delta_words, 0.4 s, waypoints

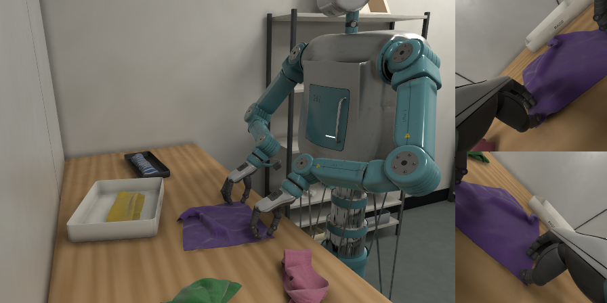R 22 515 1129, -9 99 -4, -94 -10 -33, 31, tips 14 24 124, 21 70 125, 4 71 125. L 98 517 909, -10 99 -3, 94 10 32, 19, tips 15 -32 122, 21 -64 124, 4 -68 124. Base. Camera 532, -1 29 96, 100 2 0

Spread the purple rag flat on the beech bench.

R left 1 down 4 away 1 tipaway 0 close 9t501502500i500498500m500498500 L left 1 down 2 near 1 tipaway 0 open 13t500513503i500496501m500500501 B500500500
